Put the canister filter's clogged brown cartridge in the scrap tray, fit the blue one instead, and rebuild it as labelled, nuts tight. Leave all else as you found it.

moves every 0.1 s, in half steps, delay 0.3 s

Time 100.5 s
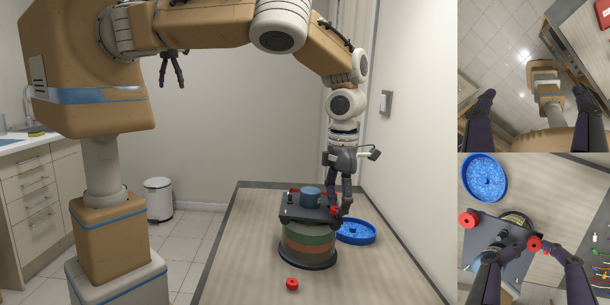C515 R560574402500600500507500400018t500483646i500517646e520477378 L444506533500600500567500426126t500575646i500426647e396433558

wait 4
R495474502500510500500t500507498i500490497
R492450510500522500500t500501500i500499500
R483440530500540500500t500501500i500499500
R471444549500556500500t500501500
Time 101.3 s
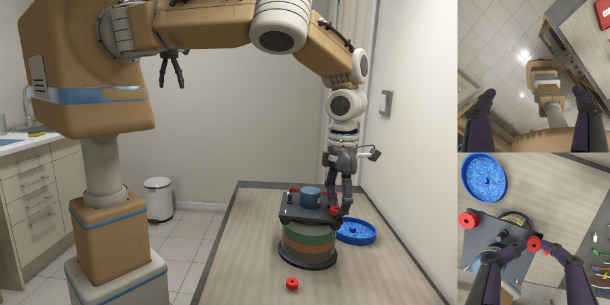C515 R560572403500600500504500400019t500483646i500518646e519476377 L444506533500600500567500426126t500575646i500426647e396433558

R460452575500572500500
R453464593499580502500e517480540
R450478601499582502500t500502499e522476561
R450488601499582502500e522478568
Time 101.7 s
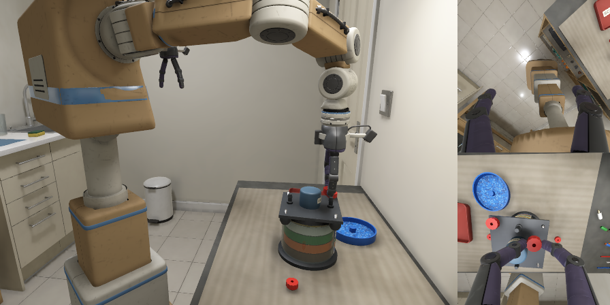C515 R555561413501600501466501406021t500481647i500519647e519473377 L443506533500600500567500426126t500575646i500426647e396433558

R453498593499578502500t500503499i500497499e520488567
R457506582502572501500t500503499e516496568
R461518575502568501500i500496499e513510562
R464532570502564501500
